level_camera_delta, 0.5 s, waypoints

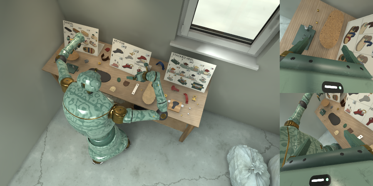R -60 1185 810, -74 52 42, 65 41 64, 110. L -695 1411 1299, -58 81 9, 19 2 98, 110. Base. Camera 1589, -1 88 48, 100 1 0

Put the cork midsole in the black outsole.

R499500499499500500500 L500500500500500500500 B440602458
